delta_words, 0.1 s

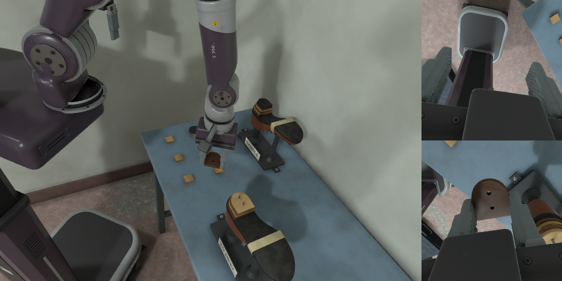R 55 533 486, 0 100 1, 99 0 -17, 42. L -304 358 825, 0 100 0, 93 0 -36, 94. Base. Camera 730, 6 69 72, 100 -9 0

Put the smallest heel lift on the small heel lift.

R right 31 up 24 near 48 tipnear 1 ccw 17 close 11 L right 0 tipaway 0 B500500500
